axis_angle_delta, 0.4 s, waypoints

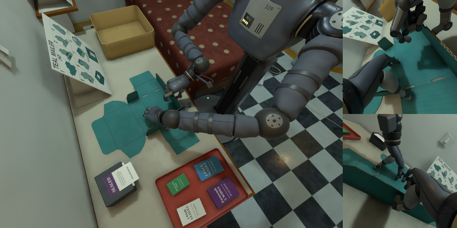R 470 -25 860, 37 0 -93, 93 0 37, 27, tips 17 18 106, 16 77 107, 6 43 75, -10 40 67, -22 39 60. L 572 20 813, 3 -3 -100, -17 98 -4, 96, tips 16 15 122, 21 -100 126, 4 -110 125, -13 -107 122, -28 -104 102. Camera 714 338 1513, -27 -39 -88, -85 52 3

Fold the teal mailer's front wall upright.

right position: 3.2 -4.3 -1.0; rotation: 0.01 -1.00 0.02 7.0; gripper: 2.7; thumb: -0.2 0.0 -0.1; index: 0.0 0.0 0.0; middle: 0.0 0.0 0.0; ring: 0.0 0.0 0.0; little: 0.1 0.0 0.0
left position: -0.4 0.6 -2.7; rotation: 0.73 0.65 0.20 2.2; gripper: 8.4; thumb: 0.4 -2.9 0.6; index: 0.1 0.6 0.1; middle: 0.0 3.0 0.2; ring: 0.0 0.0 0.0; little: 0.0 0.0 0.0
